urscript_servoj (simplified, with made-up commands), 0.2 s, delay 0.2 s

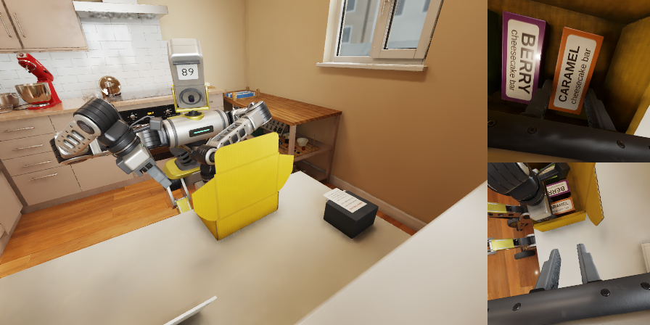R joints 114 55 -86 77 -56 101 -55, 470 -271 1014, 3 47 -88, 100 -5 1, 26. L joints 109 -9 -110 75 -71 75 78, 427 -107 808, 10 3 -99, -1 -100 -3, 47. Torso joints 240. Base. Camera 999 -370 1309, -74 49 -45, 57 82 -3
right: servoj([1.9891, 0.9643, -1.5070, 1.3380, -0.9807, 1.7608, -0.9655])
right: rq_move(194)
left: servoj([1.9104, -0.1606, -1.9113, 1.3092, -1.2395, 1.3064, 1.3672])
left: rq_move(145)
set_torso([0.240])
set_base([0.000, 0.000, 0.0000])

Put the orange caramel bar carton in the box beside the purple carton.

left: servoj([1.9015, -0.1592, -1.9178, 1.3105, -1.2454, 1.2976, 1.3677])
left: rq_move(111)
set_base([0.000, 0.000, -0.0001])
